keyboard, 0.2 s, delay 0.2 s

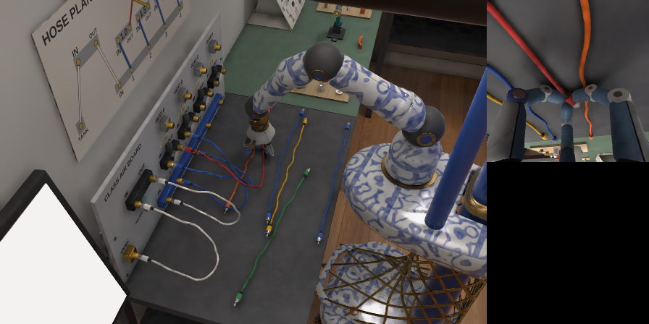R 55 1226 1231, 11 96 26, -53 -17 83, 14, tips 0 -14 131, 14 8 132, -13 6 132. Base. Camera 2029, -1 72 69, 100 1 0

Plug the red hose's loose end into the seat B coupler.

> r6 x14 thumb 0 0 2 index 1 1 3 middle -1 1 4
